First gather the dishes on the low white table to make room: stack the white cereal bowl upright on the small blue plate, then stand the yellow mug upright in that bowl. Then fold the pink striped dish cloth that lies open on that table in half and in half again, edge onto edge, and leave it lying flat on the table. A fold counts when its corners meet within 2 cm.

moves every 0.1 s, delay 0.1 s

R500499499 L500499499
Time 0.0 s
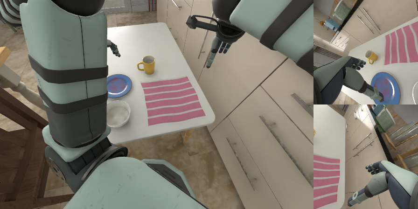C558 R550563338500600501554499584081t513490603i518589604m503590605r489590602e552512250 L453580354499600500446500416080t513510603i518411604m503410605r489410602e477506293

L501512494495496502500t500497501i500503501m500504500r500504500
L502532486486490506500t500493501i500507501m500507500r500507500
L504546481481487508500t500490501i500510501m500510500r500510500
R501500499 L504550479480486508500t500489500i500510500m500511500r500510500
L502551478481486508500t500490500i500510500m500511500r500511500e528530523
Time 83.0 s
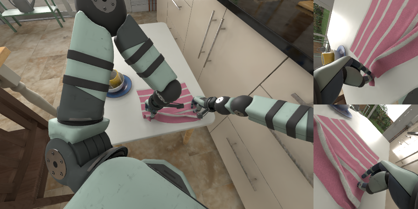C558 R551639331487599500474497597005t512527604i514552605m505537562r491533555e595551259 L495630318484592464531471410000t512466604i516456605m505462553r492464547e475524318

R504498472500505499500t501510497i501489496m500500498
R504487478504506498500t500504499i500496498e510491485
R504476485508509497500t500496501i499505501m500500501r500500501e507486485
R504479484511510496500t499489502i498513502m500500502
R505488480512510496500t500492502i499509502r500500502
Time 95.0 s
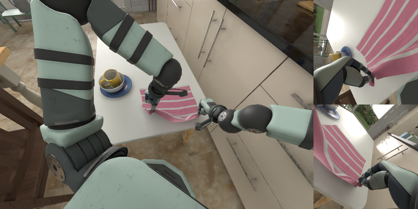C558 R552621319499599514493486599000t510539603i518535603m505538552r491536547e598539250 L497615318485590458531464412000t512466604i516456605m505462553r492464547e464516312

R503482519491498499500
R502487513494498500500
R500495504t507506498i501498499
Ri500498499
Ri500497499
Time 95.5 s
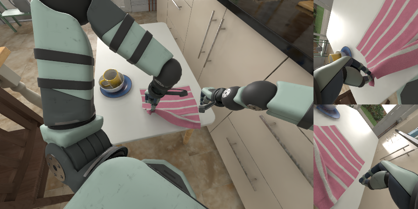C558 R553614325499600504490496599000t507540603i516536603m505538552r491536547e594534251 L497615318485590458531464412000t512466604i516456605m505462553r492464547e464516312

Rt505501501i499501501
Rm500499502r500500501
Rt505496502i500505502m500499505r500499504
Rt505498501m500499507r500498505
Rm500500506r500498505
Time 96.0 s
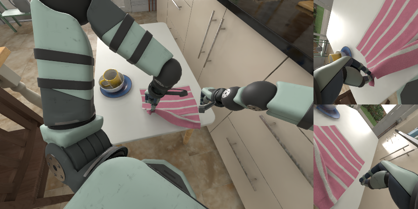C558 R553615325500600504490496599000t507537604i515539604m505537557r491535551e594534251 L497615318485590458531464412000t512466604i516456605m505462553r492464547e464516312

Rm500500504r500499504
Rm500500503
Ri500503501
Rt504498500
Ri501503501r500500501
Rt504499500
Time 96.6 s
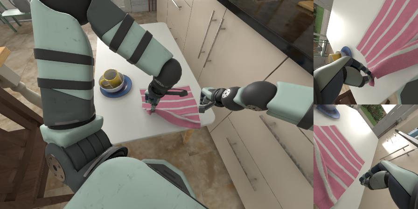C558 R553615325499600504490496599000t507538603i516539604m505536562r491534555e594534251 L497615318485590458531464412000t512466604i516456605m505462553r492464547e464516312

Rt504500500i501501500
Ri500503501m500500499r500500499
Ri500503501
Rt503500500
hold
hold
Ri501503501
hold
Rm500500499
Rt502500500r500500499
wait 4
